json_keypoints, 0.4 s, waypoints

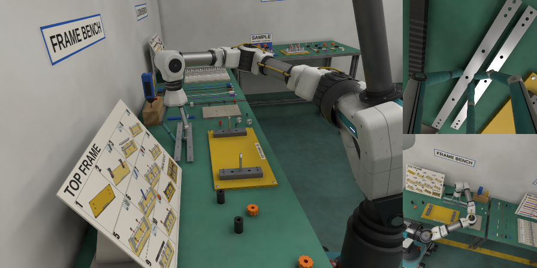R 641 -270 12, 0 0 -100, -99 -12 0, 20, tips 0 -21 200, 10 9 198, -11 9 198. Base. Camera 444 651 510, 11 -88 -46, -99 -9 -7
{"arm": {"points": [641.6, -269.5, 132.0, 661.1, -267.5, 12.0, 621.7, -272.5, 12.0], "thumb": [0.0, -21.0, 199.6], "index": [9.8, 9.3, 197.9], "middle": [-10.7, 9.2, 197.7]}, "base": [0.0, 0.0, 0.000]}

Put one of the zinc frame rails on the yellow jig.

{"arm": {"points": [639.4, -269.0, 137.7, 651.4, -268.0, 17.7, 626.9, -271.1, 17.8], "thumb": [0.0, -10.0, 196.7], "index": [5.5, 3.3, 195.5], "middle": [-6.2, 3.3, 195.2]}, "base": [0.0, -0.1, 0.000]}
